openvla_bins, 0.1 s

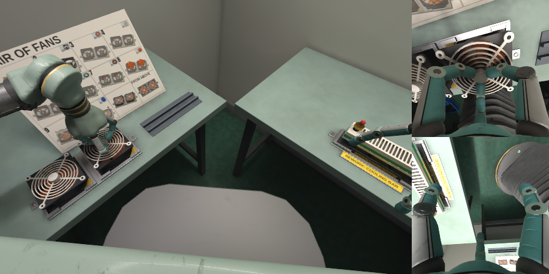R 377 61 382, 0 57 82, -99 13 -9, 142, tips 0 -82 147, 71 41 147, -71 41 147. L -307 21 583, -1 58 81, 48 -71 52, 20, tips 0 18 131, 15 -8 132, -15 -8 132. Base. Camera 543, 0 -58 -82

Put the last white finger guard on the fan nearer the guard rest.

128 128 128 128 128 128 255 128 128 128 128 128 128 128 128 128 128 129 129 128 128 128 9 128 128 128 128 128 128 128 128 128 128 128 128
